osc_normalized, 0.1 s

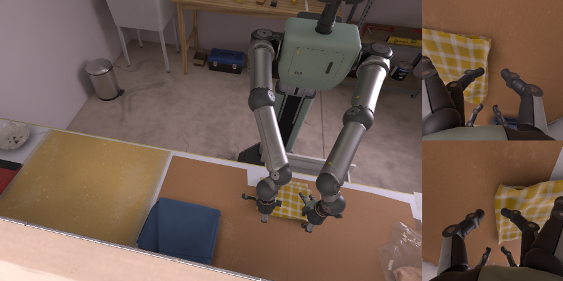R 679 -94 911, -11 13 -99, -99 0 11, 30, tips 0 -25 145, 23 102 129, 0 23 147, -23 102 129. L 679 66 914, -10 -14 -99, 99 2 -11, 30, tips 0 25 145, 23 -102 129, 0 -23 146, -23 -102 129. Base. Camera 1161 -226 1979, -59 -13 -79, -22 97 1

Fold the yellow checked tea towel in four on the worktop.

[0.000, 0.000, 0.000, 0.000, 0.000, 0.000, 0.53, 0.000, 0.000, 0.000, 0.000, 0.000, 0.000, 0.000, 0.000, 0.000, 0.000, 0.000, 0.000, 0.000, 0.000, 0.000, 0.000, 0.000, 0.000, 0.53, 0.000, 0.000, 0.000, 0.000, 0.000, 0.000, 0.000, 0.000, 0.000, 0.000, 0.000, 0.000, 0.000, 0.000, 0.000]
